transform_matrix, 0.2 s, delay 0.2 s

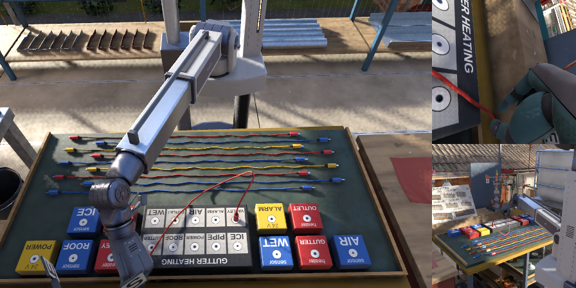R 896 -248 67, 25 -28 -93, 75 67 0, 1, tips 15 33 122, 16 62 122, 6 36 87, -9 31 78, -18 32 70. Base. Camera 1138 -62 849, -64 4 -77, 7 100 0
matrix: -0.617 0.746 0.250 0.896 0.692 0.666 -0.279 -0.248 -0.374 0.001 -0.927 0.067; gripper: 0.001; thumb: 0.015 0.033 0.122; index: 0.016 0.062 0.122; middle: 0.006 0.036 0.087; ring: -0.009 0.031 0.078; little: -0.018 0.032 0.070
base: 0.000 0.000 0.000

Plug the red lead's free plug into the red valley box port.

matrix: -0.617 0.746 0.250 0.898 0.692 0.666 -0.279 -0.249 -0.375 0.001 -0.927 0.050; index: 0.015 0.062 0.122; middle: 0.006 0.037 0.087; ring: -0.009 0.031 0.077; little: -0.018 0.033 0.071
